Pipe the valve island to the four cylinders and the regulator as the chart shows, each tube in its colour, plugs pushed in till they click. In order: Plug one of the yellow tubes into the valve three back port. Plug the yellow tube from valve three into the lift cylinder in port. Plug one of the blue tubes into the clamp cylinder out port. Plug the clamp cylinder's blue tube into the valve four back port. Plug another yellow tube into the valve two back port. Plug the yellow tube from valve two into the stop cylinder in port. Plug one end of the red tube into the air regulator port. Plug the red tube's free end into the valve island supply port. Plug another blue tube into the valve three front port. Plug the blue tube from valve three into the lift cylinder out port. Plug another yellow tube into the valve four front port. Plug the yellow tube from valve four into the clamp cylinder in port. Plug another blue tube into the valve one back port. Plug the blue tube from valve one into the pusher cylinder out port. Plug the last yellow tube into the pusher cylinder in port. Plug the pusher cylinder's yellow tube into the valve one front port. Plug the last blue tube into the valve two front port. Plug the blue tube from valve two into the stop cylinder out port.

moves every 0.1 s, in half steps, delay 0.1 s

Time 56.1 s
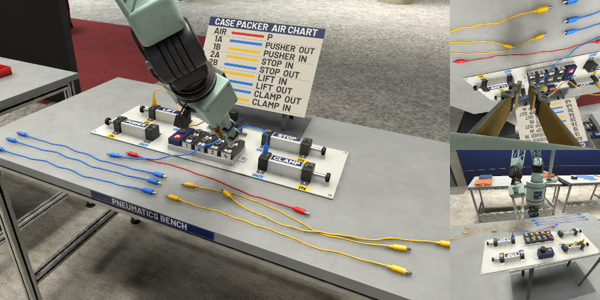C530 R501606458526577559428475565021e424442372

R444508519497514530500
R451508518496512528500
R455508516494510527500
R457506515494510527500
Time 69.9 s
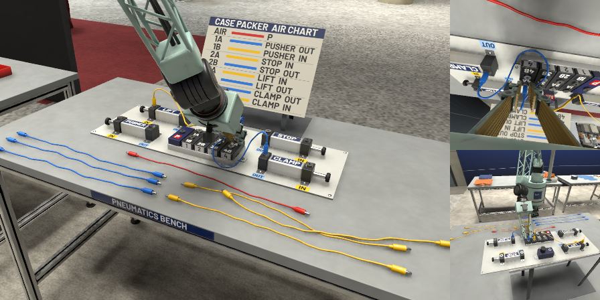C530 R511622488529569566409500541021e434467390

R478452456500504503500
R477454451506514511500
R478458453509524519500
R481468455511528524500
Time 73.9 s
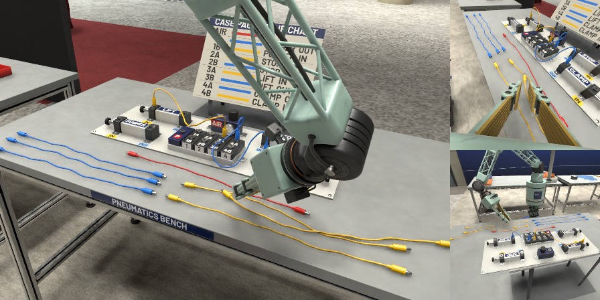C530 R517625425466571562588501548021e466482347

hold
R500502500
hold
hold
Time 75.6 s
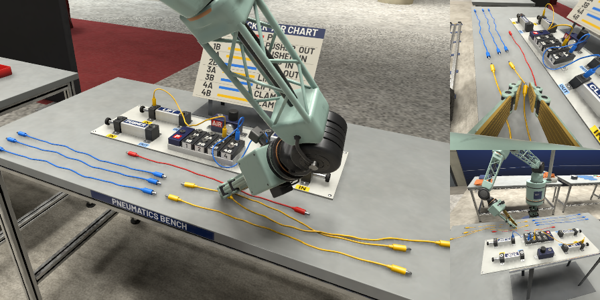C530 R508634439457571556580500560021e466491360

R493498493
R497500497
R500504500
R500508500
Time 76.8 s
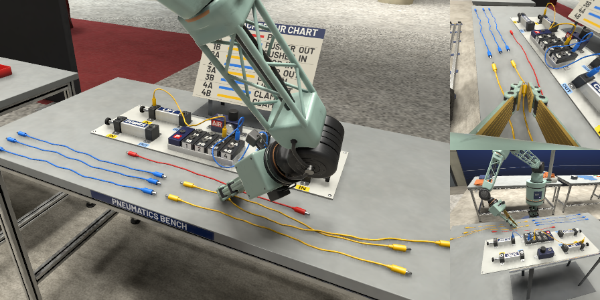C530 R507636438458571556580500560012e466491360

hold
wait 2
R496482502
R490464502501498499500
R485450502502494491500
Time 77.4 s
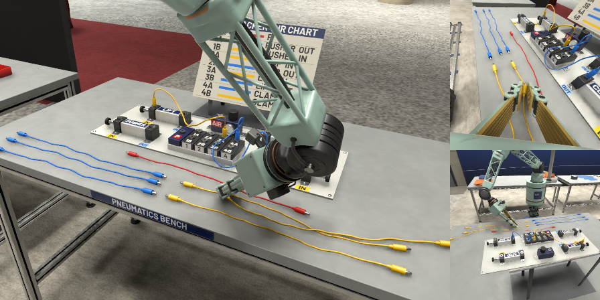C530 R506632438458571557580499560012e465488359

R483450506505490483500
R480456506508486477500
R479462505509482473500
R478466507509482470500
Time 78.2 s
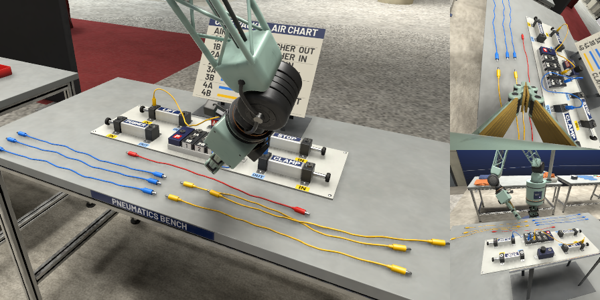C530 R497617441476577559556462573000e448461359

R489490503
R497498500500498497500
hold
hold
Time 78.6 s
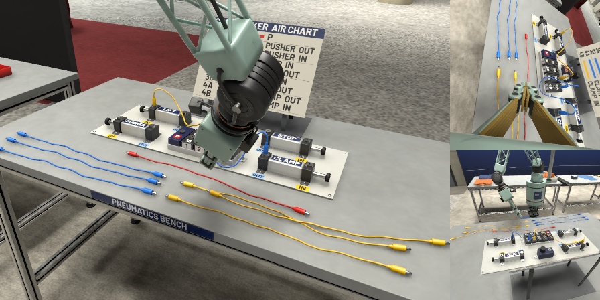C530 R495615441479578559552457574000e446458360

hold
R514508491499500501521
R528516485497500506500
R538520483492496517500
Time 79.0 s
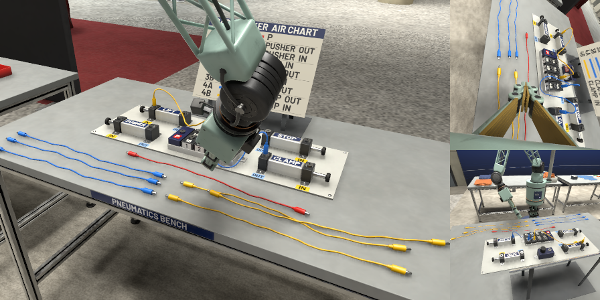C530 R498617439477578558552459575000e448460359

R538518486488494527500
R539518487484494532500
R536516487483494533500
R535518489483494533500
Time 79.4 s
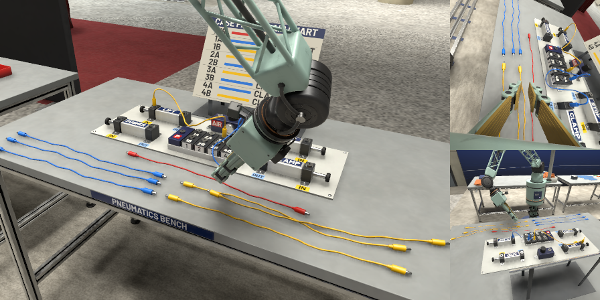C530 R506620436458577548555480581021e459478361

R533520487484494532500
R532520486490494526500
R529520486494496519500
R525516488498500511500
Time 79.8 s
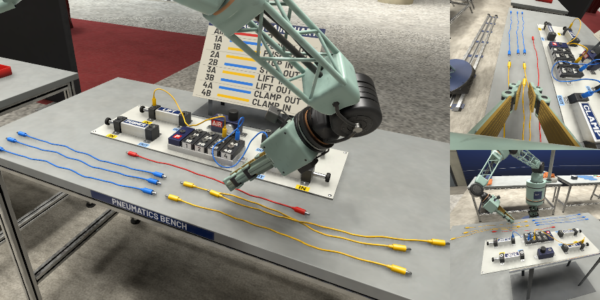C530 R514624433442572538554499584021e469502363

R517514491
R508506494
hold
hold
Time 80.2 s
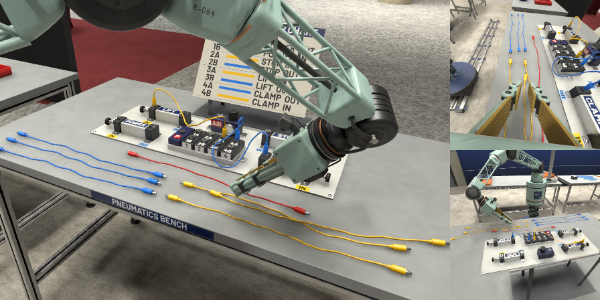C530 R516626432440571538554500584021e471507362

hold
hold
R485506511500498500500
R468514520
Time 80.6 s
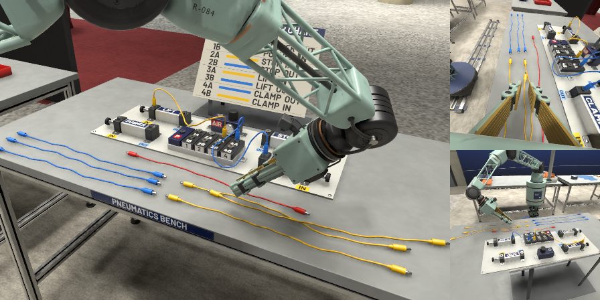C530 R515626432440571538554500584021e471506362

R456520527500498500500
R450518528
R456520527500498500500
R464520521
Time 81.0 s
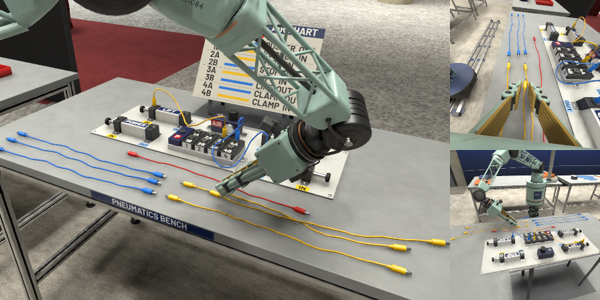C530 R505630438440570537553500585021e468503367

R478522515
R485518508
R494512503
hold
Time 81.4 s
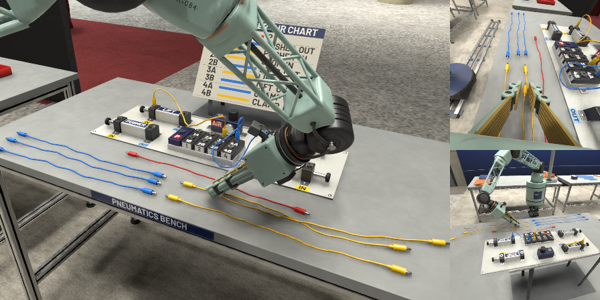C530 R501634440439570537552500585021e467504369

R497500494
R494500489
R492498485
R491500486
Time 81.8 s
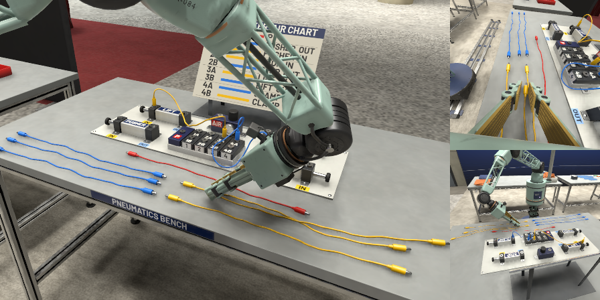C530 R500634438440570537553500585021e467502368

R494500492
hold
R500504500
R501510501
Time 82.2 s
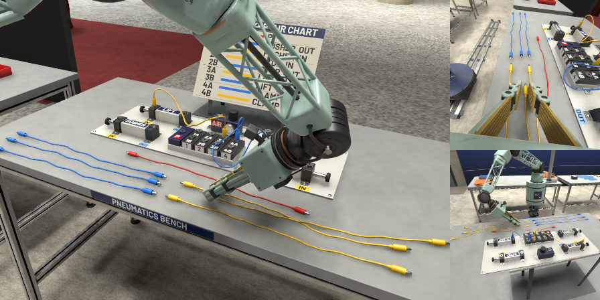C530 R500635437440570537553500585021e467501368

hold
hold
hold
R504500501500488500500
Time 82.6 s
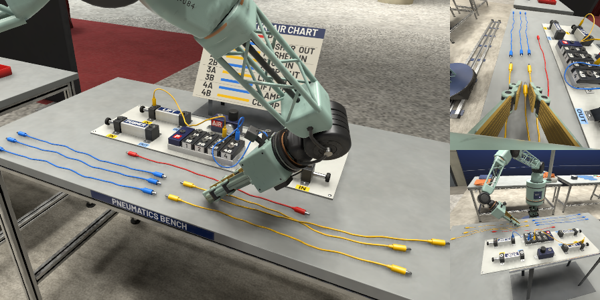C530 R500636437439570537552500585021e467502368

R510500501500480500500
R509502502500484500500
R503500500
hold
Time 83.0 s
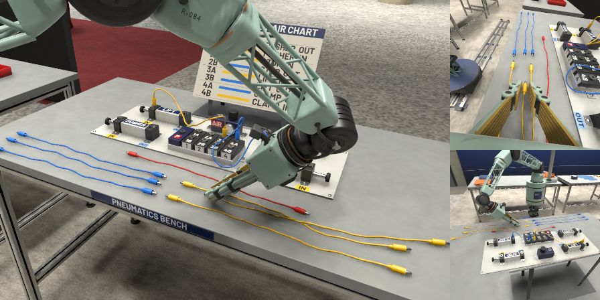C530 R501635438436571531543500590021e468508371

hold
hold
R500500500500500500479
hold
hold
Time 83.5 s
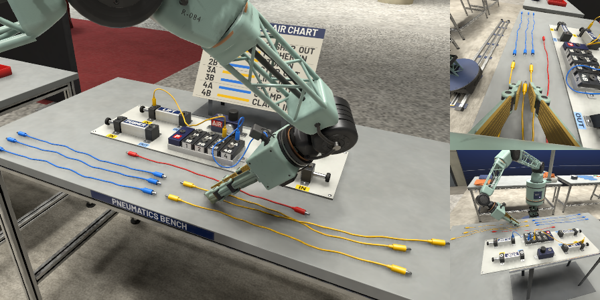C530 R501636438436571531543500590013e468508371

hold
hold
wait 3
R497482503
R493464505
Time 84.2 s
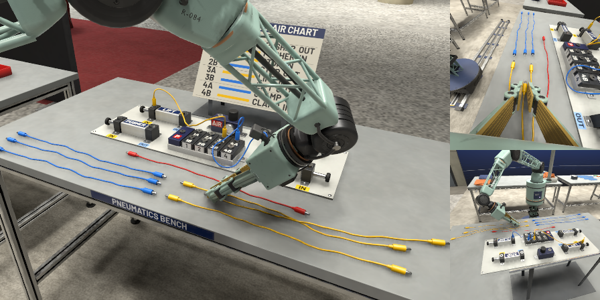C530 R501635438436570531543500590012e468507370

R489450506504496493500
R486448509509490484500
R485450508512486475500
R483456506514486473500
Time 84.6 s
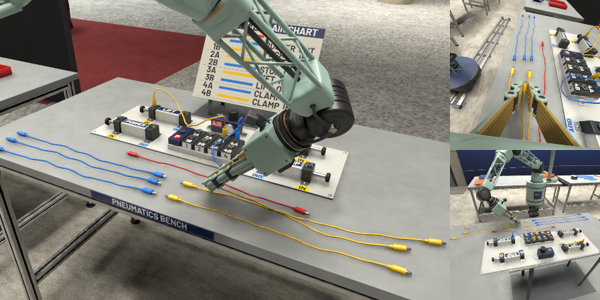C530 R499625439440574532539492592012e462491370

R482462508514486470500
R482464508514484470500
R479466508513484468500
R478470507513484468500
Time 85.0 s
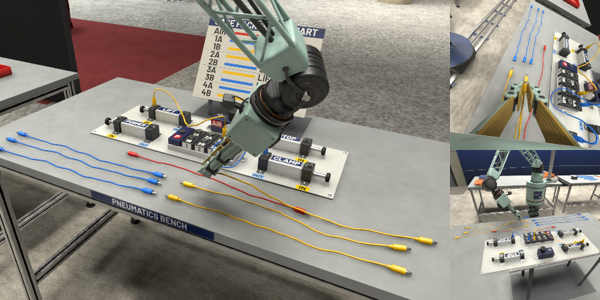C530 R495617441454581536525473593012e451471369

R476472508513486468500
R475474510513486468500
R473476508513484468500
R473478508513484468500
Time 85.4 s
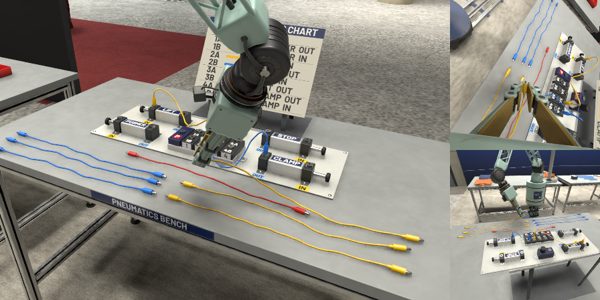C530 R489612443470586541506459591012e439454367

R474480511511486470500
R472482515511486470500
R474484519510486468500
R477486519510486468500
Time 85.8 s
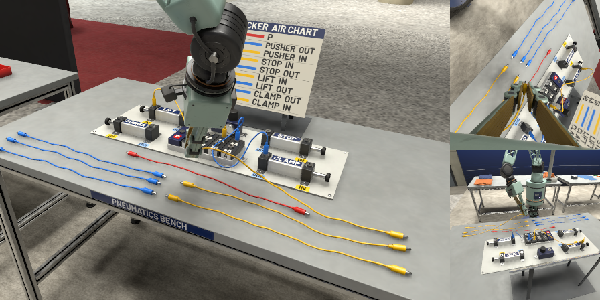C530 R483608446486587547486451586012e429443366

R481488523510484468500
R487492526510484468500
R491494524509486470500
R494494524507486471500
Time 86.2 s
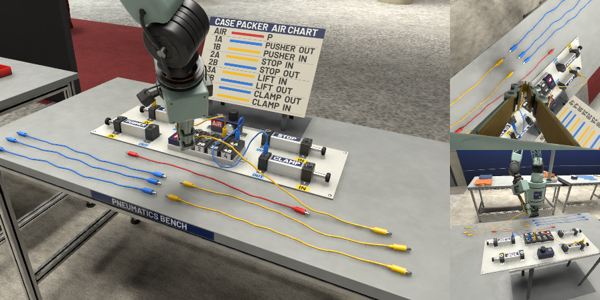C530 R480606451500585553464451579012e421438368

R497496524506486473500
R500500524506486473500
R501500525505486474500
R503502527505486474500
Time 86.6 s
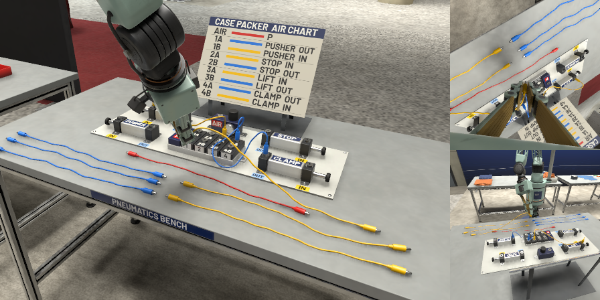C530 R479605456511581557446457572012e418437371

R504502528503484473500
R507502528503484473500
R508504532502482472500
R511506538500478470500
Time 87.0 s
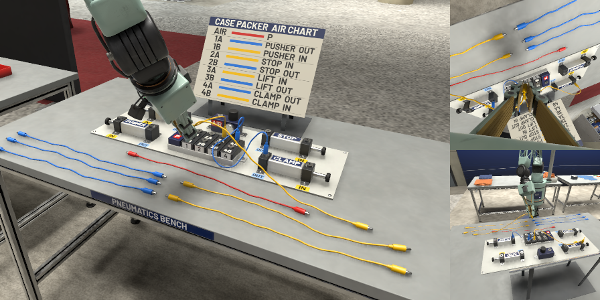C530 R480606462520577560431467564012e417438375

R515506543500476470500
R515506546500476470500
R515512549499474472500
R518514552497472473500
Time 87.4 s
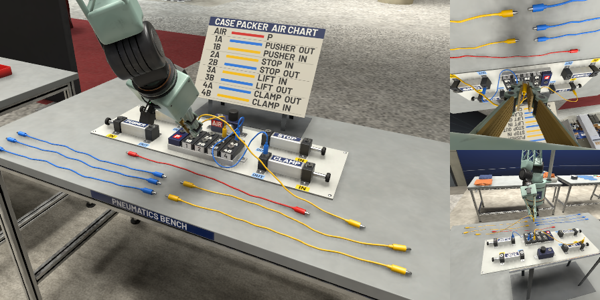C530 R483608471524573563415485550012e418443381

R521518557498472479500
R521526563499476483500
R521528566500486489500
R521524563503496494500
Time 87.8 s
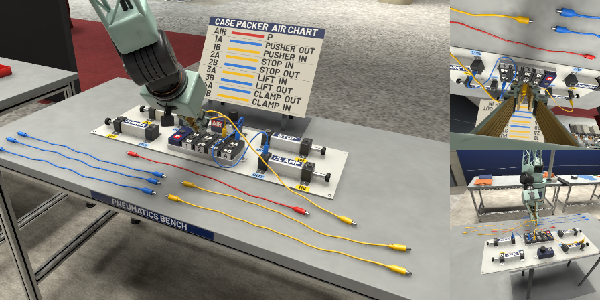C530 R488613484522572566406499533012e422452388

R519520553
R516516545
R511512538
R511508532
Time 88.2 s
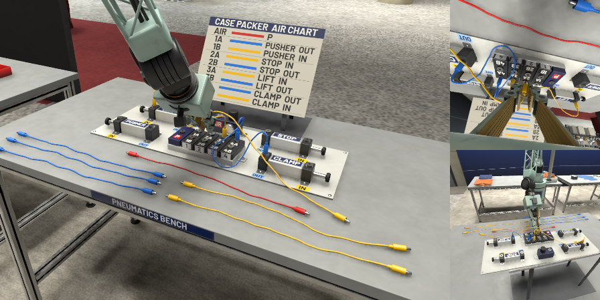C530 R491617495522571567405499532012e424459394

R510506525
R506504517
R505502510
R502500504
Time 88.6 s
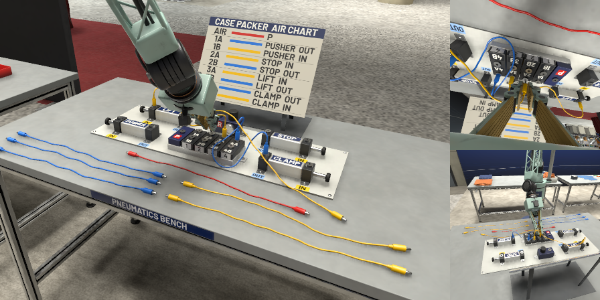C530 R493618500522571567405500532012e424462397

hold
hold
hold
hold
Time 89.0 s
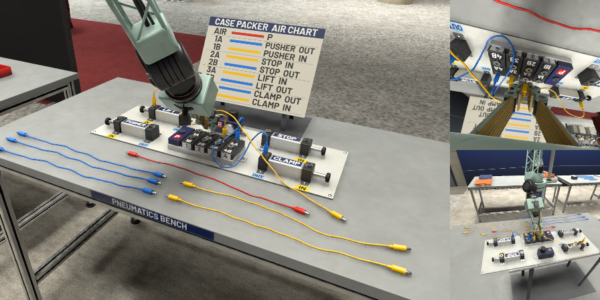C530 R493618500523571567405500532012e424462397

R503504500
R503508500
R501510501
R500510500
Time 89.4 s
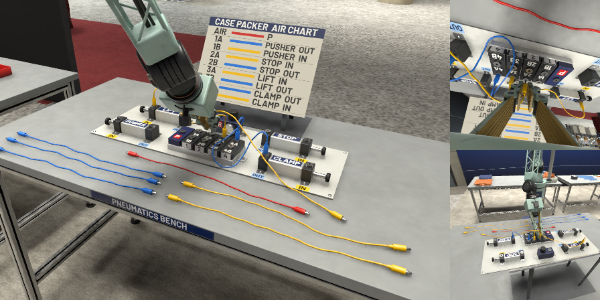C530 R493619500523571567405500532012e425463397

R500512500
R501512499
R500514500
R500518500
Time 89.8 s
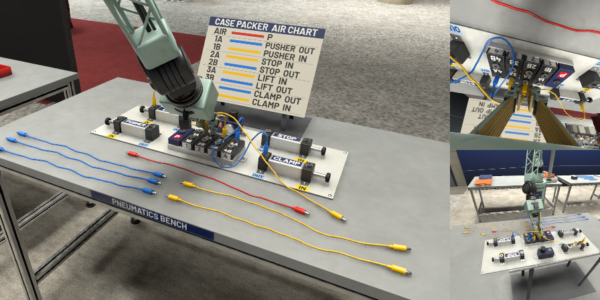C530 R493621500523570567405499532012e426464398

R500518500
R500522500
R500526500
hold
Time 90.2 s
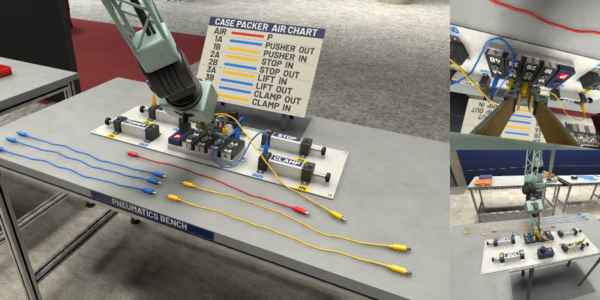C530 R493623500523570568405500532012e426466398

R500518497
hold
hold
R500506500
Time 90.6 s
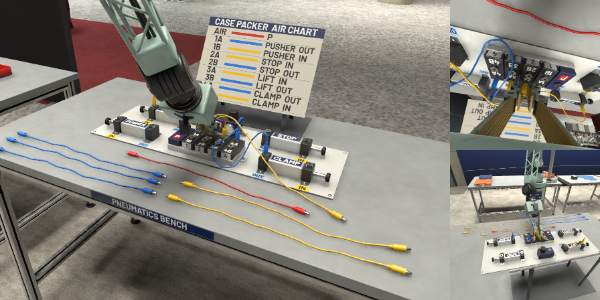C530 R493623500523569568405500532012e427466398

R500498500
R501496501
hold
hold
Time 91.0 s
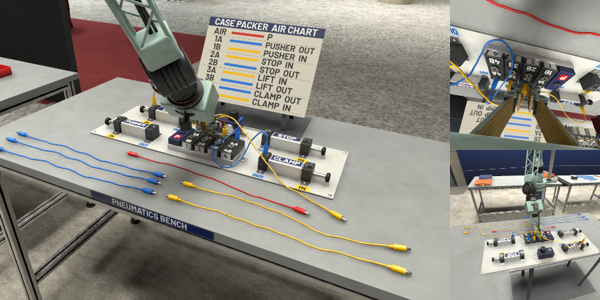C530 R493623500522572566405500532012e426465398

R500498500500500500510
R500500500500500500509
hold
R501502499500500500500
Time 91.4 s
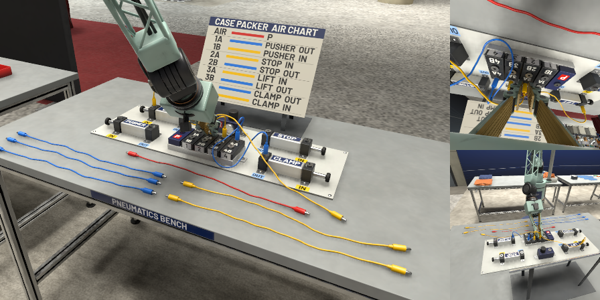C530 R493623500523571567405500532022e426465398

hold
hold
hold
hold
R495488487
